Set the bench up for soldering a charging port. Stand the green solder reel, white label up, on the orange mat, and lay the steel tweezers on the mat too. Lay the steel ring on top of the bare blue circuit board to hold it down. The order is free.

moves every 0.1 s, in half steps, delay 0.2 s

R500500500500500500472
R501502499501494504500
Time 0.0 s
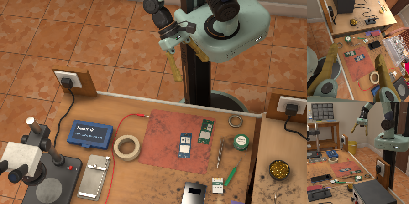C559 R497778438545568442428489432100e509707485

R506508497504486510500
R507512496505482514500
R507512496505480514500
R507512496505478517500
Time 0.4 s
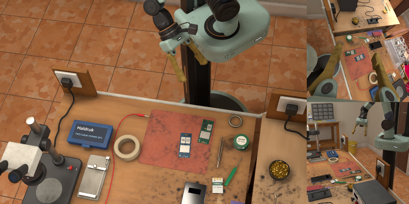C559 R497779438545571446433487427073e509707484

R507514496505476520500
R509516497507472521500
R510516496507470521500
R510516493505470520500
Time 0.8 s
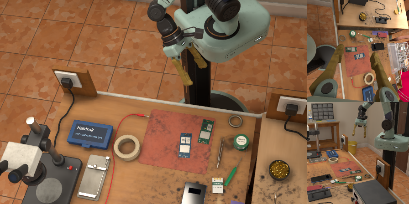C559 R499783437543580459452482414072e511707482

R510516493505470520500
R509516495505470520500
R509518495505470520500
R510518493502468520500
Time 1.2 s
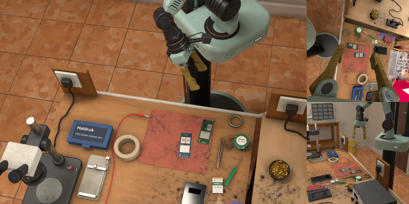C559 R501786435539587470472480406072e511707481

R510516493502468520500
R510516493501468518500
R510518493501468518500
R510518493502468517500
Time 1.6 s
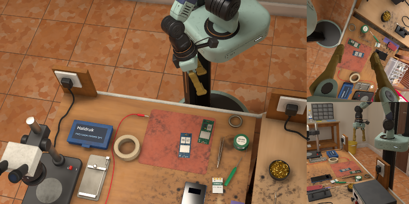C559 R503790434531593481498481402072e513707478

R510516493502468517500
R510518493501468518500
R510518493500468517500
R510518493500468517500
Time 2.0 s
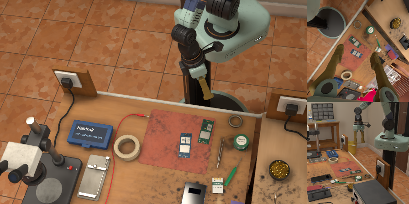C559 R506794432521597490528484405072e514708475

R510518490500466517500
R510518490500466514500
R510518490500466514500
R512518492498466516500
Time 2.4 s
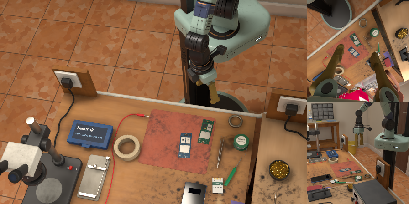C559 R508798431512599494549489414072e515708473

R512518492497466514500
R513518490498466513500
R512518489498466513500
R512520489498466513500
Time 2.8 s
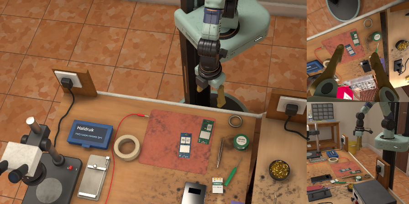C559 R510802429502600494571494429072e517709470

R512520489497466511500
R514520489497464511500
R514520489497464511500
R514522489497464508500
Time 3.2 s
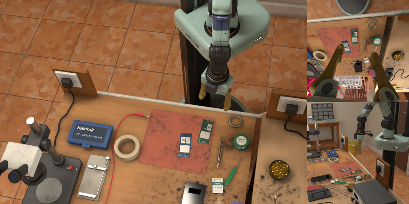C559 R513807426494599492588502453072e520711466

R514522489496464507500
R516522488496464507500
R516522488497464506500
R517524486497464506500
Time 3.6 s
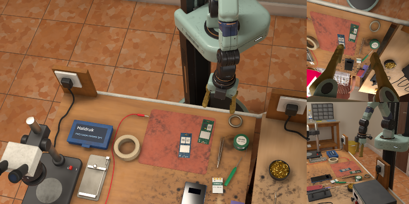C559 R516811424490599487597507478072e522713462

R519526485496464504500
R519526485494462503500
R520526486494462500500
R522528485496464498500
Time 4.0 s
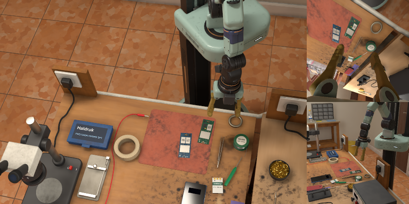C559 R520816421490598483599510502072e524715458

R523530484494464497500
R523532484494464494500
R523532484494464494500
R523532481495464491500
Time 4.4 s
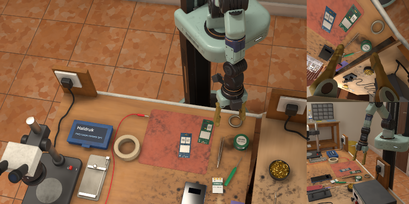C559 R525823418497597478595510529072e525719453

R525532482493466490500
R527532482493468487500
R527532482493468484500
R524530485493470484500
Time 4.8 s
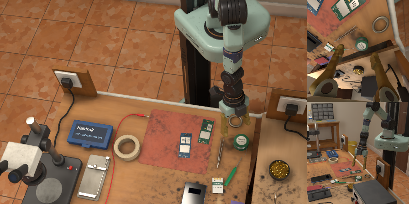C559 R530830414509596474585506552072e524724447

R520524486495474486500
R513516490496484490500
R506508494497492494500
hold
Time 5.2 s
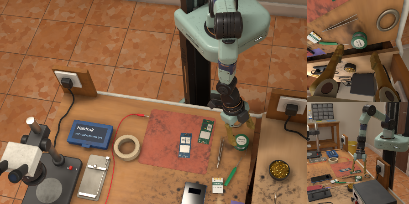C559 R535836411524593474573500568072e521732442

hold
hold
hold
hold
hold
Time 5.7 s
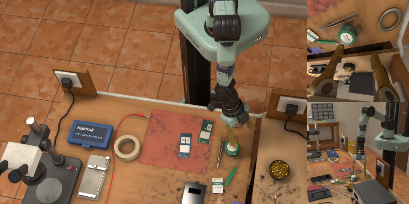C559 R535837410526593473572500570072e520733441

R485504487496500496500
R468510475492498491500
R464520474489498491500
R471526478490498493500
R483534485
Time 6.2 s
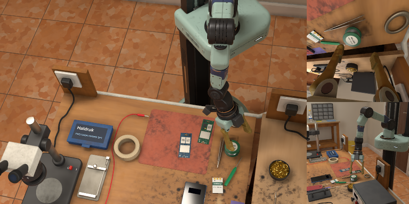C559 R530839407531590469571499571072e514737439

R494536494497500500500
R499532499
R499522499500500500472
R499514499500500500500
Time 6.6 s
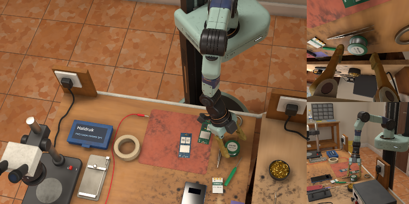C559 R528846405533588467570500571072e511743437

R499508499
hold
hold
hold
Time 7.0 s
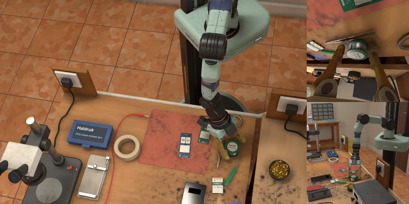C559 R528848405533588467570500571060e511747436

hold
R500500500500500500495
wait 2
R500478503
R496456501500504500500
R469454499501514499500
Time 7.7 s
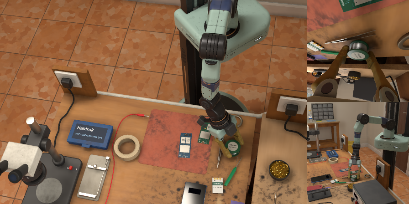C559 R528847405533588467570500571048e511745437

R439466500504526499500
R419480499506534497500
R414490499506538500500
R411498499504540502500
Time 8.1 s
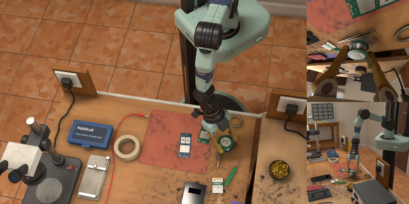C559 R517839405529589464581497558048e506738441

R410500498503540500500
R405500499501540501500
R402500499500540503500
R400502499498538504500
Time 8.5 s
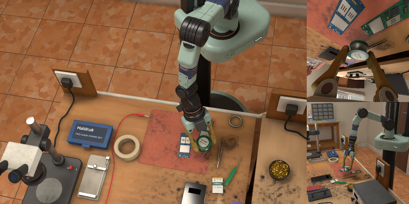C559 R501839405520589460593496536048e499738444

R397506499498538504500
R394510499497538506500
R400516499496536507500
R428522499496526504500
